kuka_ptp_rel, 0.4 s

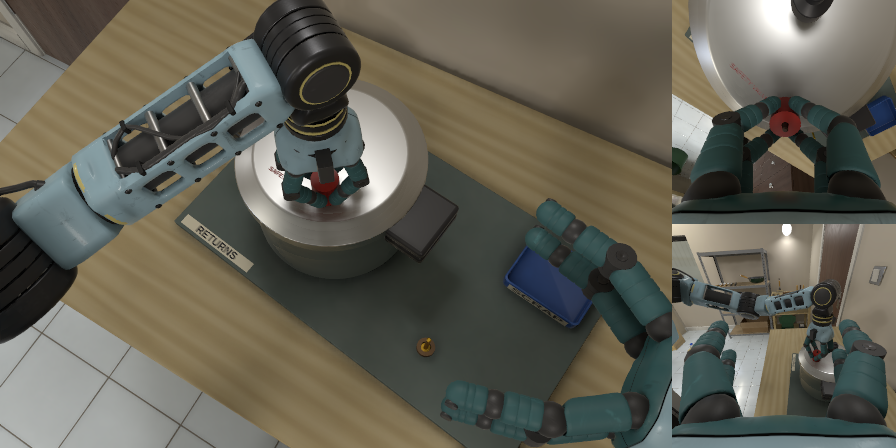R joints 34 19 -1 102 -74 89 -133, 476 -90 436, -1 100 -7, 100 1 -4, 112, tips 19 -66 131, 19 66 131, -19 66 131, -19 -66 131. L joints 64 12 -45 62 48 -107 164, 588 133 212, 0 0 -100, 67 -74 0, 7, tips 19 12 130, 19 -11 131, -19 -8 131, -19 9 131. Torso joints 794. Base. Camera 344 -61 807, 32 24 -92, 52 -86 -5

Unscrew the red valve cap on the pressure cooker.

R: PTP_REL {A1 0.03, A2 -0.01, A3 -0.01, A4 -0.09, A5 0.00, A6 0.02, A7 -0.05}
L: PTP_REL {A1 0.04, A2 -0.05, A3 -0.02, A4 -0.14, A5 -0.01, A6 0.05, A7 -0.05}
L: GRIP(18.5)
L: SET_thumb({thumb_x 0.5, thumb_y 12.2, thumb_z 2.7})
L: SET_index({index_x 0.0, index_y -18.3, index_z 5.4})
L: SET_middle({middle_x 0.0, middle_y -17.0, middle_z 5.4})
L: SET_ring({ring_x 0.0, ring_y 20.2, ring_z 6.5})
